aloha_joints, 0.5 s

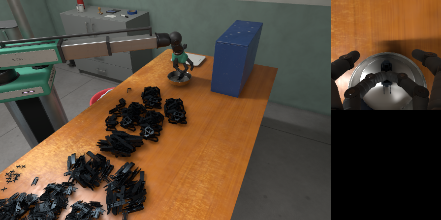R joints -86 207 221 17 -75 39, 55 976 63, -27 29 -92, 72 70 1, 82, tips 18 -49 147, 18 49 147, -18 6 141, -18 -5 140. Torso joints 709. Camera 1225 550 698, -77 20 -61, 28 96 -4
[-1.493, 0.207, 0.221, 0.303, -1.303, 0.681, 0.65, 0.018, -0.049, 0.147, 0.018, 0.049, 0.147, -0.018, 0.006, 0.141, -0.018, -0.005, 0.140, 0.709]

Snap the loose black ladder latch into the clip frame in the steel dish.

[-1.493, 0.208, 0.222, 0.302, -1.305, 0.682, 0.65, 0.018, -0.049, 0.147, 0.018, 0.050, 0.146, -0.018, -0.008, 0.133, -0.018, 0.009, 0.133, 0.690]
